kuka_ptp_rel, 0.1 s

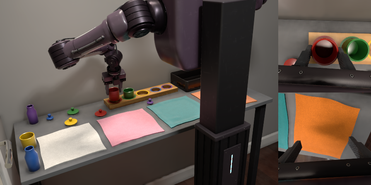R joints 19 106 -44 139 -60 -5 116, 260 -342 154, 0 5 -100, 22 -97 -5, 110. L joints 53 50 -74 106 -65 -39 127, 485 183 80, 35 -2 -94, -8 -100 -1, 57. Torso joints 799. Base. Camera -757 625 646, 83 -39 -41, -45 -89 -7

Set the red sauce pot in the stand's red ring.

L: PTP_REL {A1 -0.14, A2 -0.05, A3 -0.08, A4 -0.15, A5 0.30, A6 -0.08, A7 -0.23}
L: GRIP(53.1)
